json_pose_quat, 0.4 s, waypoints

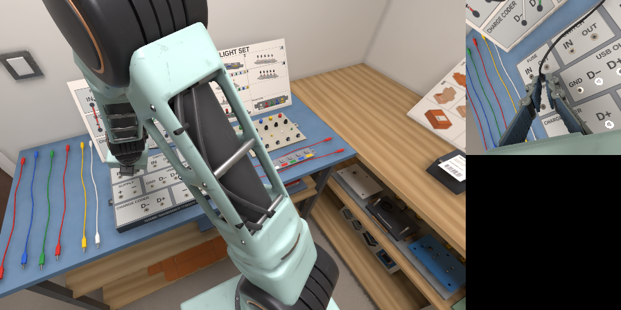R 537 218 107, 49 18 -85, -22 -92 -32, 10. Base. Camera -9 103 683, 61 -27 -75, -41 -91 0
{"arm": {"position": [0.537, 0.218, 0.107], "rotation": [0.130, -0.951, 0.150, -0.238], "gripper": 0.010}, "base": [0.000, 0.000, 0.000]}

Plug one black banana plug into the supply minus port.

{"arm": {"position": [0.500, 0.217, 0.108], "rotation": [0.024, -0.952, 0.032, -0.303], "gripper": 0.000}}
